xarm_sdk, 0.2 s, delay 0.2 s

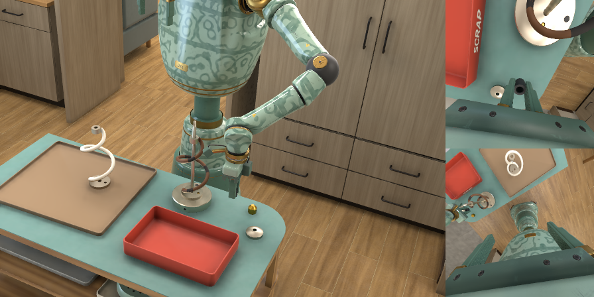R 284 24 518, 0 0 -100, 0 -100 0, 110. L 332 412 94, -1 0 -100, -93 -37 1, 20. Base. Camera 1405 1222 1108, -66 -53 -54, -66 75 6
right.set_servo_cartesian([284.4, 23.6, 518.1, 179.9, 0.0, 0.0])
right.set_gripper_position(850)
left.set_servo_cartesian([331.8, 412.1, 93.7, 179.6, 0.3, -68.4])
left.set_gripper_position(155)
base.move(0.0, 0.0, 0.0)

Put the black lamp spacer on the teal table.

right.set_servo_cartesian([284.5, 23.5, 518.0, 179.9, 0.1, 0.0])
left.set_servo_cartesian([329.9, 419.8, 27.1, 179.7, 0.4, -78.5])
left.set_gripper_position(79)
